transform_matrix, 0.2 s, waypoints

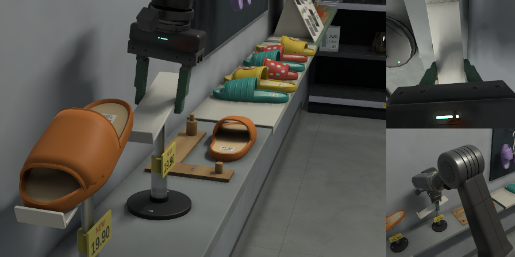R 518 -364 185, 9 -8 -99, 75 -65 12, 55. Camera 900 554 464, -41 -86 -31, -90 43 2
matrix: 0.651 0.754 0.087 0.518 0.759 -0.646 -0.081 -0.364 -0.005 0.119 -0.993 0.185; gripper: 0.055

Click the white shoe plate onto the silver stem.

matrix: 0.652 0.754 0.084 0.518 0.758 -0.646 -0.083 -0.363 -0.008 0.118 -0.993 0.176; gripper: 0.045
